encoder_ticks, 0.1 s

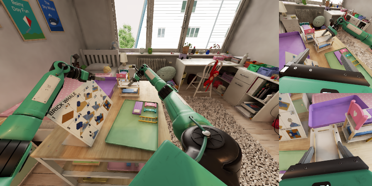R joints 69 48 -37 35 -86 78 -67, 772 -581 152, 54 50 -68, 68 -73 0, 85. L joints 83 -16 -45 37 -94 63 -43, 729 -274 321, 10 -88 -47, -99 -12 0, 110. Torso joints 509. Base. Head -45 34. Camera 101 -50 582, 59 -59 -55, -71 -71 0
2829,2591,1632,2443,1074,2937,1286,85,2990,1863,1539,2474,983,2765,1557,110,509,0,0,2048,1536,2434

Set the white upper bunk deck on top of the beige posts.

2839,2595,1614,2458,1053,2948,1306,74,2992,1864,1539,2475,983,2766,1560,110,507,0,0,2048,1537,2434
